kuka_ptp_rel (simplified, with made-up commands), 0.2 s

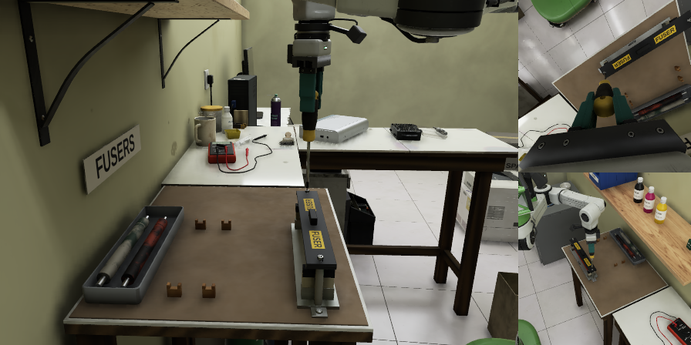R joints -64 82 86 126 -86 -98 -42, 657 16 266, 0 0 -100, 34 94 0, 31. Torso joints 423. Base. Camera 698 876 398, 7 -95 -31, -100 -7 0

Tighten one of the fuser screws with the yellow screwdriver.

PTP_REL {A1 0.30, A2 -0.48, A3 -0.49, A4 -0.01, A5 0.12, A6 -0.72, A7 -24.98}
GRIP(21.5)
SET_torso({t1 -1.0})
